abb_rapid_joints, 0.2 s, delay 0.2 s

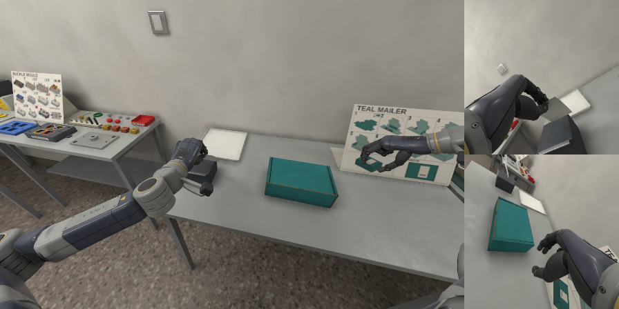R joints 66 75 -36 53 88 -99 -61, 510 -496 169, 16 14 -98, 72 67 21, 36, tips 15 22 124, 23 72 125, 6 73 125, -10 40 66, -22 39 60. L joints 48 69 -88 118 -3 -55 72, 564 79 190, 71 -20 -67, -65 17 -74, 0, tips 15 -39 124, 23 -50 126, 7 -51 125, -10 -41 57, -22 -41 52. Torso joints 415. Base. Head -2 38. Camera 118 -4 538, 78 -3 -62, -4 -100 0
T_ROB_R: MoveAbsJ [66.2,75.4,-36.0,52.7,88.3,-98.9,-60.8], vmax, fine, tool0;
T_ROB_R: g_MoveTo 35.8;
T_ROB_R: Set_thumb [14.9,21.6,124.5];
T_ROB_R: Set_index [23.4,72.3,125.1];
T_ROB_R: Set_middle [6.2,72.6,125.3];
T_ROB_R: Set_ring [-9.7,40.0,66.4];
T_ROB_R: Set_little [-21.6,39.0,59.9];
T_ROB_L: MoveAbsJ [48.3,69.3,-87.6,118.2,-2.6,-54.7,72.3], vmax, fine, tool0;
T_ROB_L: g_MoveTo 0.0;
T_ROB_L: Set_thumb [15.0,-39.3,124.2];
T_ROB_L: Set_index [23.4,-50.4,125.7];
T_ROB_L: Set_middle [6.5,-51.0,124.9];
T_ROB_L: Set_ring [-10.1,-40.8,57.0];
T_ROB_L: Set_little [-21.5,-41.0,51.7];
Set_torso [415.2];
Set_base [0.0,0.0,0.0];
Set_head [-2.3,38.5];

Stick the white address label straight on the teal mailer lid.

T_ROB_R: MoveAbsJ [66.3,75.3,-36.0,52.8,88.3,-98.9,-60.8], vmax, fine, tool0;
T_ROB_R: g_MoveTo 36.0;
T_ROB_R: Set_thumb [15.0,21.4,124.5];
T_ROB_R: Set_index [23.4,72.8,125.2];
T_ROB_R: Set_middle [6.2,72.7,125.3];
T_ROB_R: Set_little [-20.6,39.0,59.5];
T_ROB_L: MoveAbsJ [25.2,68.5,-84.8,111.1,-8.6,-69.5,75.3], vmax, fine, tool0;
T_ROB_L: g_MoveTo 0.1;
T_ROB_L: Set_thumb [15.9,-47.3,121.9];
T_ROB_L: Set_index [22.2,-45.6,123.9];
T_ROB_L: Set_middle [6.3,-46.5,122.6];
T_ROB_L: Set_ring [-10.0,-43.2,55.7];
T_ROB_L: Set_little [-21.4,-41.6,51.1];
Set_base [0.0,-0.2,0.0];
